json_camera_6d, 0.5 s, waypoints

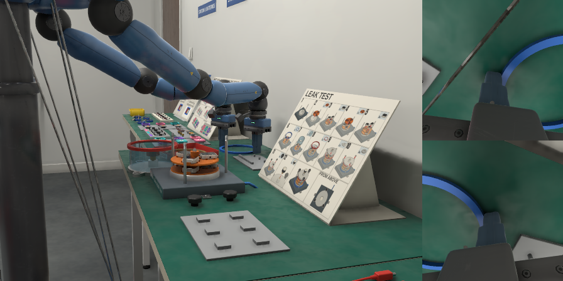R 174 37 1652, 0 99 17, 72 12 -69, 0. L 48 14 1773, -1 98 18, 72 13 -68, 0. Base. Camera 342, 1 -98 -18
{"right": {"position": [0.174, 0.037, 1.652], "rotation": [0.698, -0.120, 0.706, 0.716, 0.119, -0.688], "gripper": 0.000}, "left": {"position": [0.048, 0.014, 1.773], "rotation": [0.690, -0.122, 0.714, 0.724, 0.130, -0.677], "gripper": 0.000}, "base": [0.000, 0.000, 0.000]}

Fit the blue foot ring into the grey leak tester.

{"right": {"position": [0.170, 0.027, 1.655], "rotation": [0.695, -0.120, 0.709, 0.719, 0.127, -0.684], "gripper": 0.000}, "left": {"position": [0.052, 0.005, 1.767], "rotation": [0.692, -0.123, 0.712, 0.722, 0.120, -0.681], "gripper": 0.000}, "base": [0.000, 0.000, 0.000]}
